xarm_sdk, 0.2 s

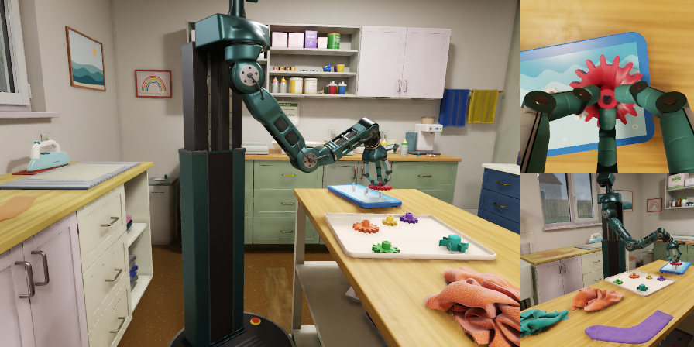R 279 529 93, 16 22 -96, 43 -89 -13, 14, tips 0 -16 151, 14 8 151, -11 6 150. Base. Camera 899 -633 351, -75 64 -19, 65 76 2
arm.set_servo_cartesian([278.7, 529.3, 93.3, -172.3, -13.6, 23.8])
arm.set_gripper_position(80)
arm.move_thumb(0.0, -16.4, 151.0)
arm.move_index(14.5, 8.4, 150.8)
arm.move_middle(-10.9, 6.3, 149.7)
base.move(0.0, 0.0, 0.0)

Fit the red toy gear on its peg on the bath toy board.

arm.set_servo_cartesian([275.0, 531.4, 91.4, -172.0, -13.6, 23.7])
arm.set_gripper_position(124)
arm.move_thumb(0.0, 12.1, 132.4)
arm.move_index(-20.5, -10.6, 121.8)
arm.move_middle(20.1, -8.7, 124.8)
